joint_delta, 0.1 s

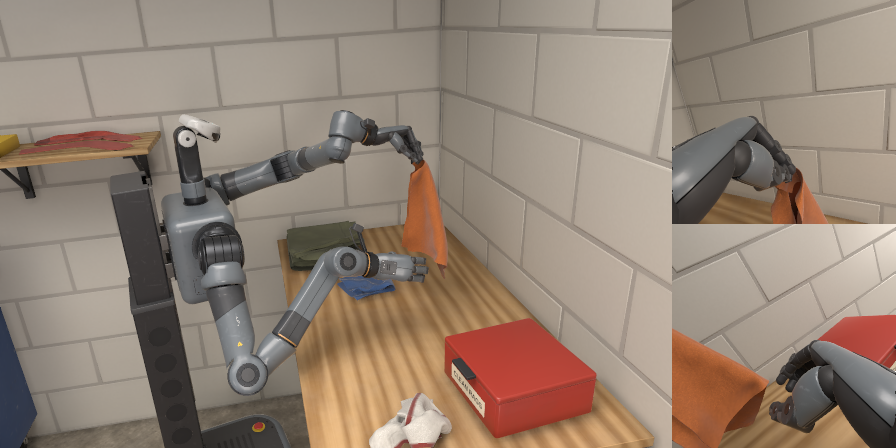R joints -7 33 8 139 15 -62 100, 549 -327 219, 74 53 -41, 58 -81 1, 24, tips 17 26 123, 25 67 124, 6 67 124, -14 67 121. L joints 104 14 -55 74 34 -85 102, 632 -212 470, 48 -44 -76, -87 -32 -36, 0, tips 14 -42 124, 23 -45 123, 6 -53 126, -13 -48 121. Torso joints 568. Base. Camera -79 -1425 844, 33 87 -37, 92 -38 -6

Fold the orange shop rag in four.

R531486443506410456551499t500500500i500500500m500500500r500500500 L502493486494469471547500t510459476i499520488m500516492r500500500 B500500500
